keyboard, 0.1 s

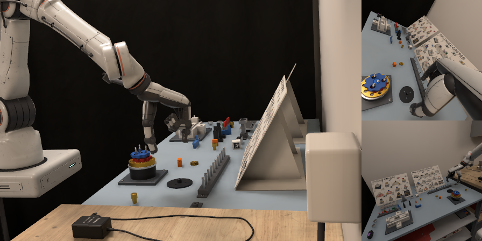R -56 287 1195, 4 100 6, 83 -7 56, 59, tips 21 9 177, 21 116 178, 9 62 106, -15 57 94, -30 56 85. Base. Camera 424, -2 19 98, 100 9 0

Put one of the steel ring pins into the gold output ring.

> d15 f9 s15 e5 x15 thumb 0 3 -1 index 1 -5 -9
